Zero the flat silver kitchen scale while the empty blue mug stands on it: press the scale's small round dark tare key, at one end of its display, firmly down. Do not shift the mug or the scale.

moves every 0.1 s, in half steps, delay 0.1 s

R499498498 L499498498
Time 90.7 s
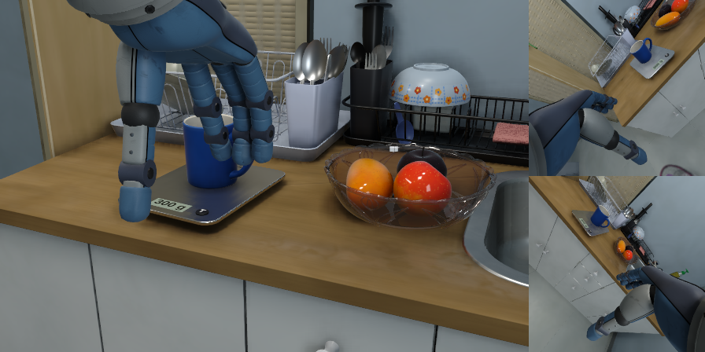C521 R489530328500600500542500591081t513490603i518589604m503590605r489590602e417437283 L398525402500600500458500409080t513510603i518411604m503411605r489410602e349437319

Rt506503501i500503499m500501500
Rt531522501i501508497m500508499r500503499
Rt549548489i503521488m500521494r499511496
Rt542569472i504526481m500528489r497523487
Rt509575461i504523481m500525486r496526483
Rt489553469i502512488m500518487
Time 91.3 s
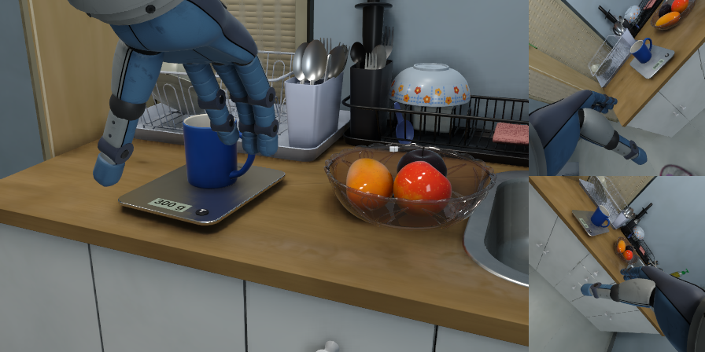C521 R489530328500600500542500591064t562532595i520608594m503610600r488602598e417437283 L398525402500600500458500409080t513510603i518411604m503411605r489410602e349437319

Rt482528484i501504496m501508493
Rt490508497i499499501m500501499r500503497
Rt495496504i494480515m500478513r500492507
Rt493483510i492451523m500439513r502454517
Rt485471509i494433517m501418483r505422498
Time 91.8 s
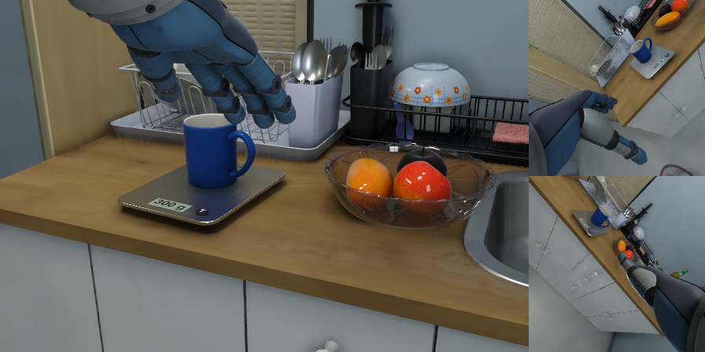C521 R489530328500600500542500591021t550584566i520613590m503620593r486619585e417437283 L398525402500600500458500409080t513510603i518411604m503411605r489410602e349437319

Rt475463501i498447506m502437461r506428464
Rt476469494i500471498m501472462r504461456
Rt484480495m501494482
Rt493491498i500496499
Rt496498498i500496499m500500498r500500497
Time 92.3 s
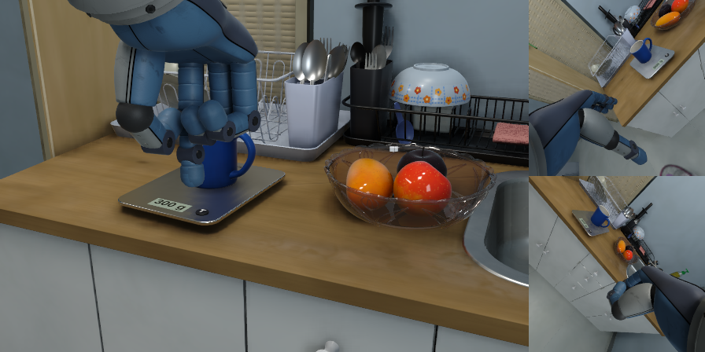C521 R489530328500600500542500591000t522541571i514545606m505537564r492534558e417437283 L398525402500600500458500409080t513510603i518411604m503411605r489410602e349437319

R496500509502500499500t498499498m500500499
R495504528t498499499i500497499
R493510552504500500500t499499499
R490516575509500499500t499499499
R488520588511500498500
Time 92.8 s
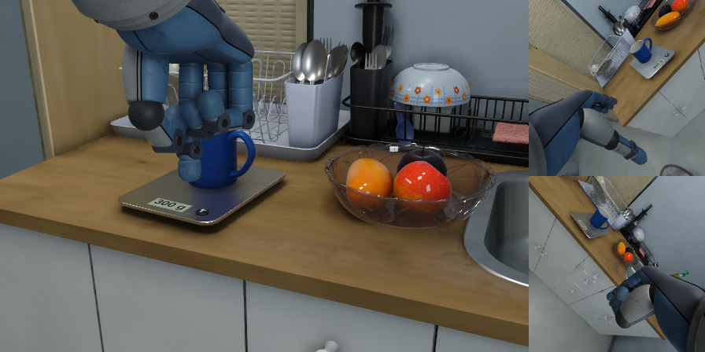C521 R488531335500600502542498591000t518538569i514541605m505537562r492534556e418438285 L398525402500600500458500409080t513510603i518411604m503411605r489410602e349437319

R488522595510502497500
R489524597510502497500
R489526597511500498500
R488526595511500498500
R488528595510500497500
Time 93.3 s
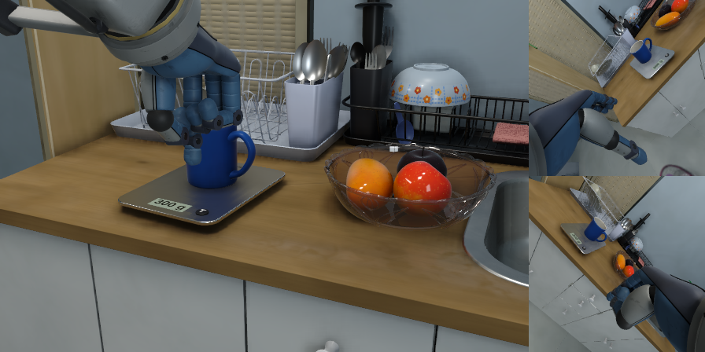C521 R485538362502599511543490590000t518537568i514540605m505536562r492534556e428441295 L398525402500600500458500409080t513510603i518411604m503411605r489410602e349437319

R488530595510500497500
R488534595511500498500
R489536594511502498500
R491536593511502498500
R490540591512500497500
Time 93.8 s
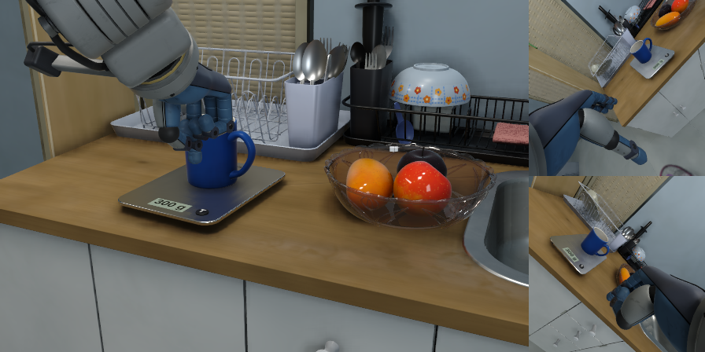C521 R482548389503598519543481588000t517537568i514540605m505536562r492534556e436449312 L398525402500600500458500409080t513510603i518411604m503411605r489410602e349437319

R489544589511500496500
R490548587510502497500
R491552584511502498500e477564592
R492554574511500498500e473566585
R491550561508500498500e477562569
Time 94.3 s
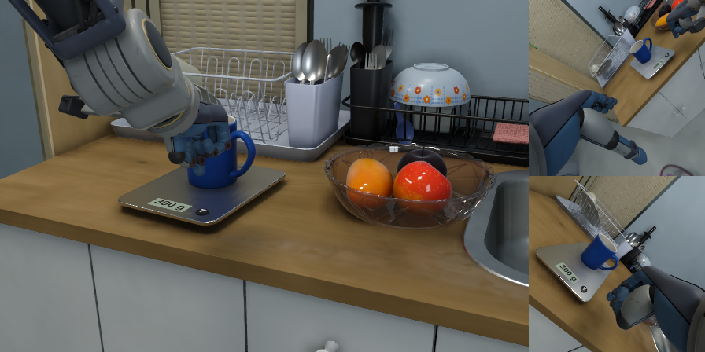C521 R480561414505596528543472586000t517537568i514540605m505536562r492534556e433464336 L398525402500600500458500409080t513510603i518411604m503411605r489410602e349437319

R494542542506502499500e478552554
R496532525506500499500e481540539
R496520514
R499510505
R501502502
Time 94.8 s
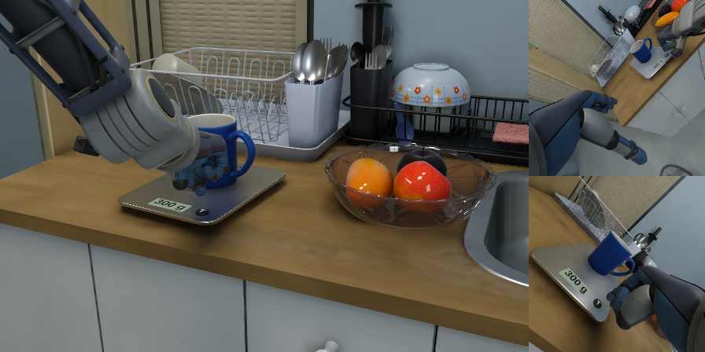C521 R478572426506594534542467584000t517537568i514540605m505536562r492534556e428477349 L398525402500600500458500409080t513510603i518411604m503411605r489410602e349437319

hold
hold
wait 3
R498496497
hold
hold
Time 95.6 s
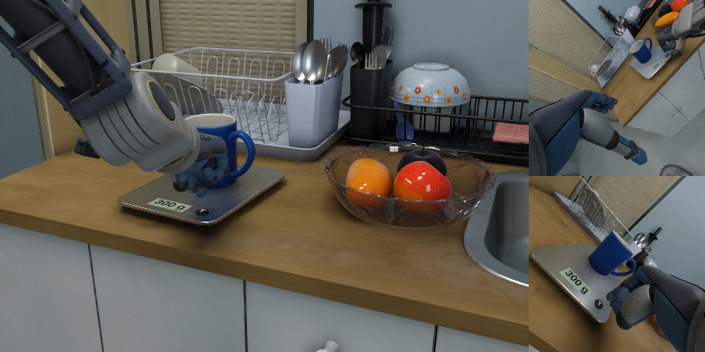C521 R478572426506594534542467584000t517537568i514540605m505536562r492534556e428477350 L398525402500600500458500409080t513510603i518411604m503411605r489410602e349437319

hold
R499500498
R499504498
R499508498
R498510501
R498510501
R497508499
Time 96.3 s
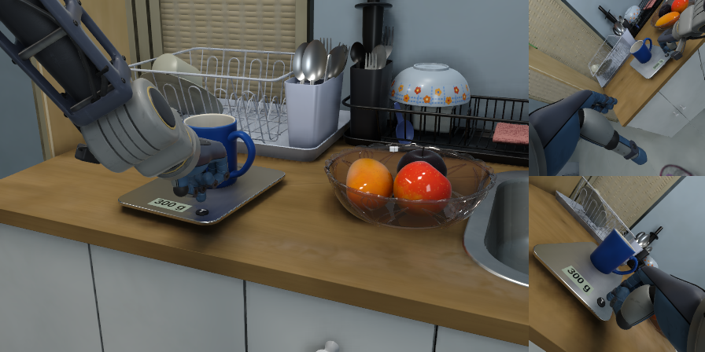C521 R478575426506594534542467584000t517537568i514540605m505536562r492534556e428479351 L398525402500600500458500409080t513510603i518411604m503411605r489410602e349437319

R497508499
R499510498
R499510498
R499508498
R499508498
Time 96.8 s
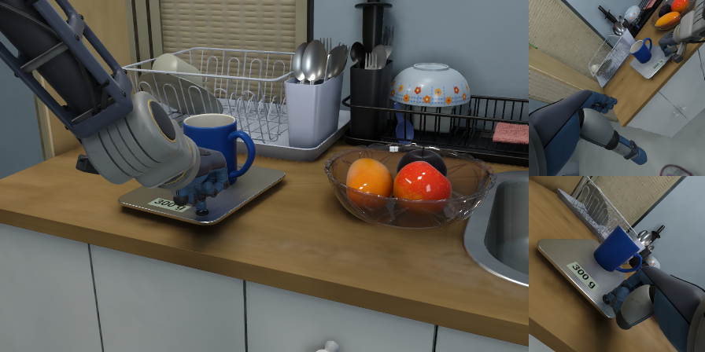C521 R478578426506594534542467584000t517537568i514540605m505536562r492534556e428481352 L398525402500600500458500409080t513510603i518411604m503411605r489410602e349437319

R499508498
R499510498
R499516498
R499520498i500501500
R498498497i500502501
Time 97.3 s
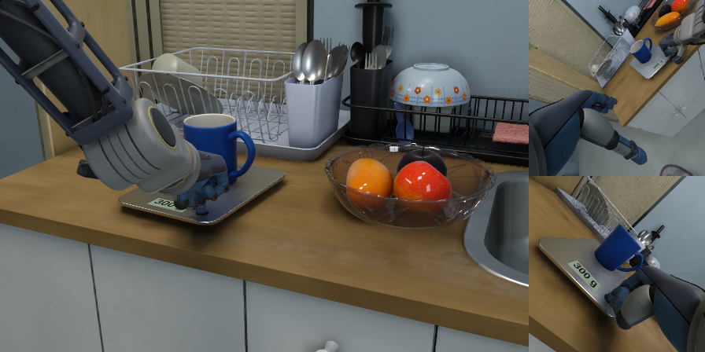C521 R478579427506594535542466584000t517537568i515539604m505536562r492534556e428482353 L398525402500600500458500409080t513510603i518411604m503411605r489410602e349437319

Ri500502501
R499500498500500500500i500499500
Ri500501500
hold
hold
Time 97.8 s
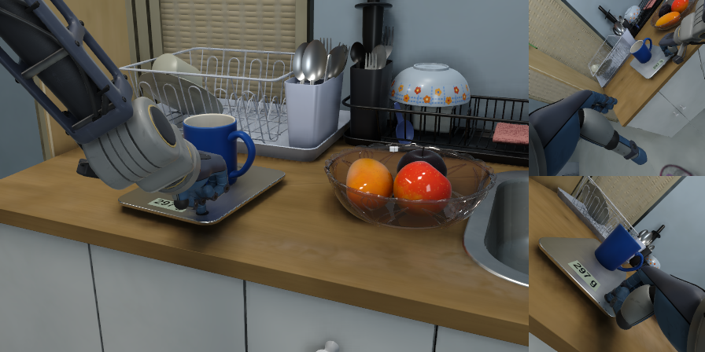C521 R478579426506594534542467584000t517537568i515539604m505536562r492534556e427482353 L398525402500600500458500409080t513510603i518411604m503411605r489410602e349437319

R498478497
R495456491
R491436480i499501500
R483426466
R474426446i500501500e479428447
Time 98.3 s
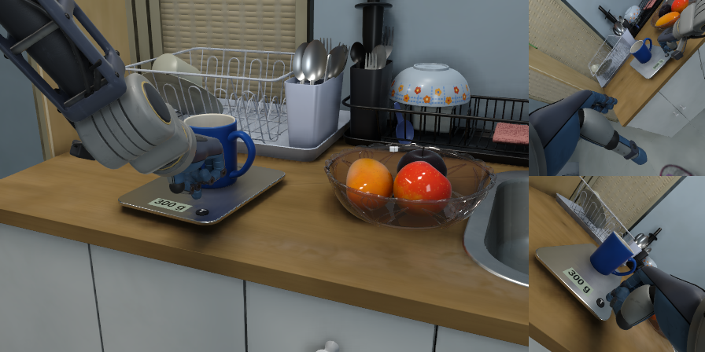C521 R477571424506594534542467584000t517537568i515538604m505536562r492534556e426475349 L398525402500600500458500409080t513510603i518411604m503411605r489410602e349437319

R466434432i500501500e475428441
R466450432i500501500e475440445
R470466439i500501500e479454455
R476478454i500501500e484468468
R482486469i500501500e490480478
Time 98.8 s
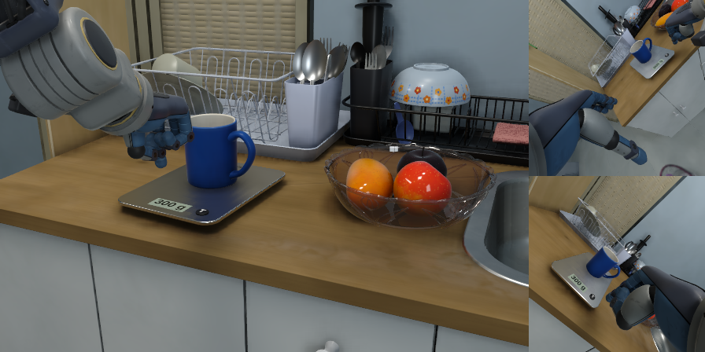C521 R469555408506594534542466584000t517536568i515537604m505536562r492534556e419458335 L398525402500600500458500409080t513510603i518411604m503411605r489410602e349437319

R492492482i500501500
hold
hold
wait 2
Ri499505502
Rt500501506i498512504m500500504r500499501
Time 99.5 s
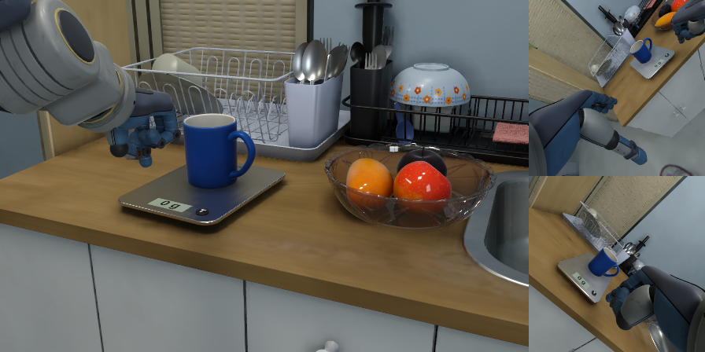C521 R467554404506594534542467584000t517536568i515537603m505536562r492534556e418455332 L398525402500600500458500409080t513510603i518411604m503411605r489410602e349437319

Rt499495523i498524505m499502517r500499511
Rt497475535i501538502m498519535r499508532
Rt496455528i502536499m499546537r497538544
Rt497459513i503528496m499545524r498552534
Rt498475501i503516496m500534507r499543514
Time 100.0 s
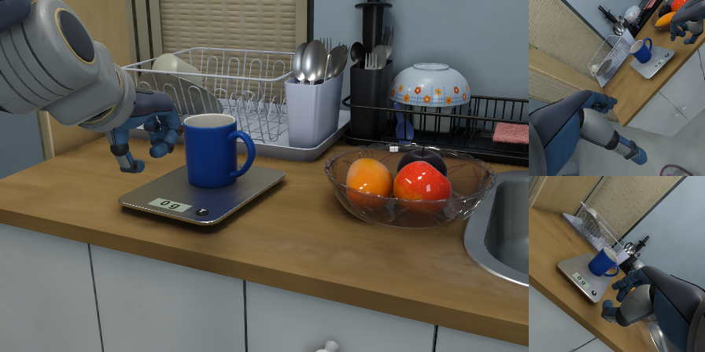C521 R467554404506594534542467584035t515516602i515573608m504554598r491542589e418455332 L398525402500600500458500409080t513510603i518411604m503411605r489410602e349437319

Rt499490498m500516500r500522500
Rr500511498
Rt500498500
hold
hold
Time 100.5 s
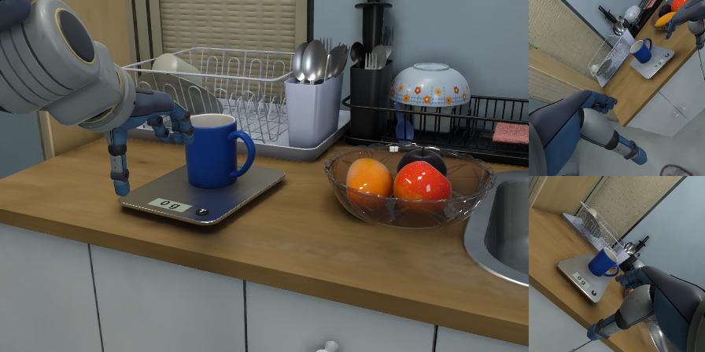C521 R467554404506594534542467584081t513490603i517585605m503589605r489589602e418455332 L398525402500600500458500409080t513510603i518411604m503411605r489410602e349437319

hold
hold
hold
hold
hold
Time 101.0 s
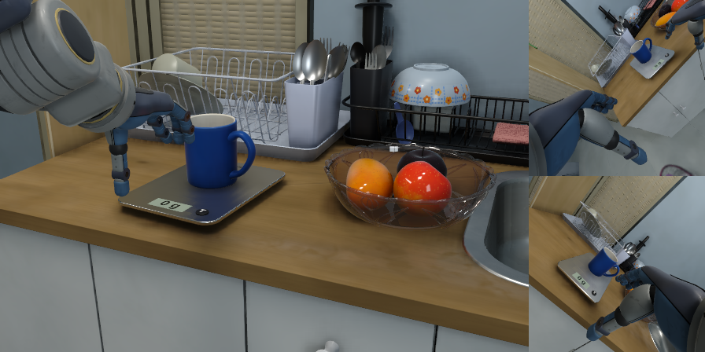C521 R467554404506594534542467584081t513489603i517585605m503589605r489590602e418455332 L398525402500600500458500409080t513510603i518411604m503411605r489410602e349437319

hold
hold
hold
hold
hold
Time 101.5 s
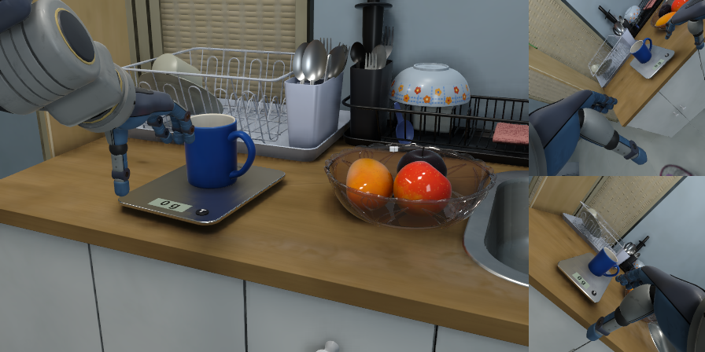C521 R467554404506594534542467584081t513490603i517585605m503589605r489590602e418455332 L398525402500600500458500409080t513510603i518411604m503411605r489410602e349437319

done
